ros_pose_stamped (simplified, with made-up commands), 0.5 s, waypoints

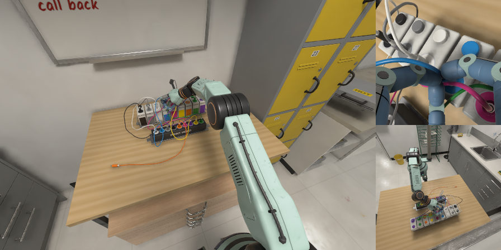R 771 99 136, 46 66 -60, 10 -71 -70, 4, tips 0 -5 134, 15 3 133, -9 3 131. Base. Camera 45 184 647, 68 -23 -70, -32 -95 0
pose: {position: {x: 0.7715, y: 0.0992, z: 0.1365}, orientation: {x: -0.893, y: 0.046, z: -0.237, w: 0.380}}
gripper: {position: 0.0039}
thumb: {thumb_x: 0.0000, thumb_y: -0.0048, thumb_z: 0.1338}
index: {index_x: 0.0154, index_y: 0.0030, index_z: 0.1329}
middle: {middle_x: -0.0088, middle_y: 0.0028, middle_z: 0.1312}
base: {forward: 0.0000, left: 0.0000, turn_left: 0.000}

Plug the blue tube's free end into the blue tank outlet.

pose: {position: {x: 0.7727, y: 0.0961, z: 0.1182}, orientation: {x: -0.895, y: 0.049, z: -0.231, w: 0.379}}
gripper: {position: 0.0006}
thumb: {thumb_x: 0.0000, thumb_y: 0.0112, thumb_z: 0.1206}
index: {index_x: -0.0056, index_y: -0.0037, index_z: 0.1176}
middle: {middle_x: 0.0062, middle_y: -0.0040, middle_z: 0.1180}
base: {forward: 0.0001, left: 0.0000, turn_left: 0.000}
